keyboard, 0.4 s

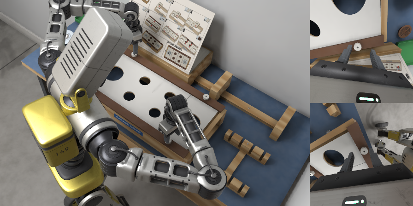R 107 1199 705, 0 100 0, -77 0 -64, 45. L -64 1204 1179, 0 100 0, -46 0 89, 55. Base. Camera 2208, 3 81 58, 100 -3 0

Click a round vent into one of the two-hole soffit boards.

R> d59 r13 s13 q15 L> a62 f1 w54 q11 z9
